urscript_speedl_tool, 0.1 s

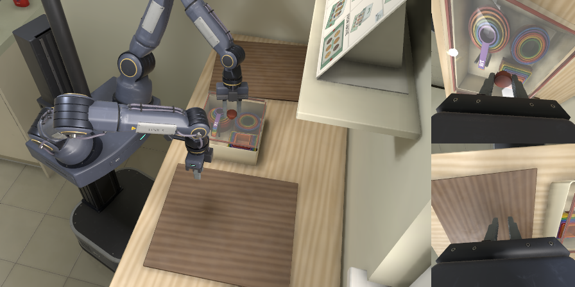R -53 996 734, 0 100 0, 22 0 98, 21. L 61 1019 1016, 1 97 -24, 100 0 3, 37. Base. Camera 1143, 0 76 65, 100 0 0

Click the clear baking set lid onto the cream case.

speedl(in_tool([0.000, 0.000, 0.000, 0.00, 0.00, 0.00]), a=5) # right
rq_move(206) # right
speedl(in_tool([0.002, 0.000, 0.051, -0.01, 0.01, -0.09]), a=5) # left
rq_move(255) # left
set_base([0.000, 0.000, 0.00])
